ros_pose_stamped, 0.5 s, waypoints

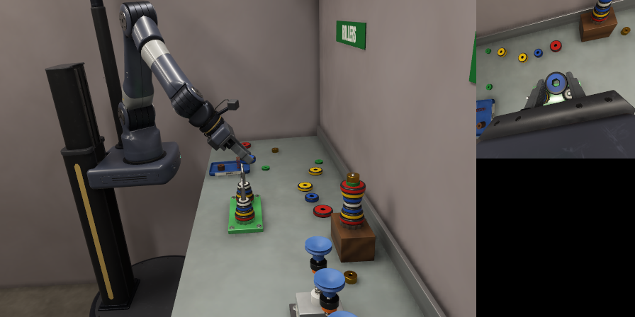R 460 -346 207, 64 7 -76, 12 -99 1, 43. Base. Camera 487 -1329 580, -5 93 -36, 100 2 -9
pose: {position: {x: 0.4597, y: -0.3460, z: 0.2071}, orientation: {x: -0.937, y: -0.060, z: -0.343, w: 0.017}}
gripper: {position: 0.0435}
base: {forward: 0.0000, left: 0.0000, turn_left: 0.000}

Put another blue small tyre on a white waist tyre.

pose: {position: {x: 0.4366, y: -0.2567, z: 0.1836}, orientation: {x: -0.924, y: -0.167, z: -0.339, w: 0.061}}
gripper: {position: 0.0356}
